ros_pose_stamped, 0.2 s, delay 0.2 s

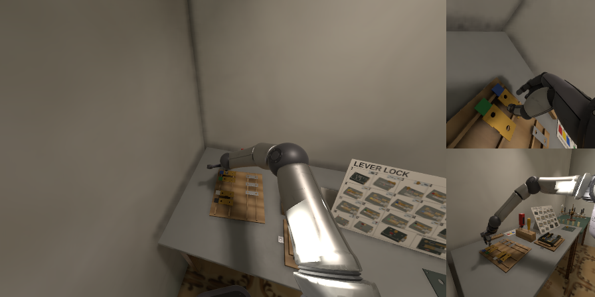R 637 -128 873, -1 0 -100, 95 -31 -1, 14, tips 12 21 104, 13 58 105, 5 36 62, -8 34 56. Base. Camera 134 -16 1510, 72 -13 -68, -17 -98 0
pose: {position: {x: 0.6369, y: -0.1279, z: 0.8728}, orientation: {x: -0.810, y: -0.586, z: 0.003, w: 0.002}}
gripper: {position: 0.0141}
thumb: {thumb_x: 0.0122, thumb_y: 0.0205, thumb_z: 0.1043}
index: {index_x: 0.0126, index_y: 0.0580, index_z: 0.1052}
middle: {middle_x: 0.0050, middle_y: 0.0365, middle_z: 0.0621}
ring: {ring_x: -0.0082, ring_y: 0.0336, ring_z: 0.0556}
base: {forward: 0.0000, left: 0.0000, turn_left: 0.000}

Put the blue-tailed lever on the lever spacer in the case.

pose: {position: {x: 0.6428, y: -0.1278, z: 0.8658}, orientation: {x: -0.810, y: -0.586, z: 0.000, w: -0.001}}
thumb: {thumb_x: 0.0123, thumb_y: 0.0205, thumb_z: 0.1044}
index: {index_x: 0.0124, index_y: 0.0579, index_z: 0.1051}
middle: {middle_x: 0.0049, middle_y: 0.0365, middle_z: 0.0623}
ring: {ring_x: -0.0082, ring_y: 0.0332, ring_z: 0.0551}
base: {forward: 0.0000, left: 0.0001, turn_left: 0.000}
